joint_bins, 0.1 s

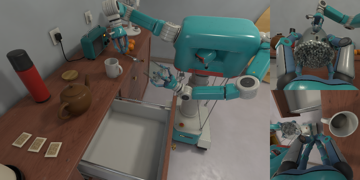R joints 108 126 -81 111 -54 93 -22, 323 -486 385, 16 28 -94, -79 -53 -30, 0, tips 0 -6 122, 9 0 125, 0 8 124, -8 0 124. L joints 80 -4 -95 72 -101 -52 -49, 326 -292 274, 0 -86 52, -66 39 65, 81, tips 0 47 123, 50 0 123, 0 -48 123, -46 0 123. Torso joints 252. Camera 1022 -207 770, -71 -22 -67, -28 96 -2

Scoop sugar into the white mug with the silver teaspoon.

128 125 129 132 129 128 128 0 128 128 128 128 128 128 128 128 128 128 128 128 128 128 128 128 128 128 128 135 128 128 128 128 128 128 128 128 128 128 128 128 128
